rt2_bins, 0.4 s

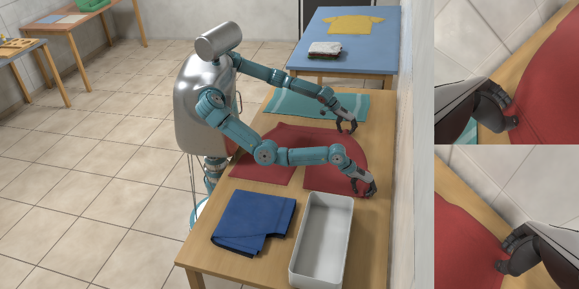R 685 -372 816, 2 0 -100, 97 -23 2, 28, tips 15 26 124, 21 68 125, 4 68 125. L 678 73 816, 2 -1 -100, -97 23 -2, 28, tips 16 -26 124, 21 -69 125, 4 -69 125. Base. Camera 386 -1580 1971, -18 79 -58, 98 13 -13

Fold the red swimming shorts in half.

0 124 129 129 128 128 128 214 128 132 128 128 124 128 128 124 128 124 129 127 128 128 128 208 128 124 128 128 132 128 128 132 128 128 128 128
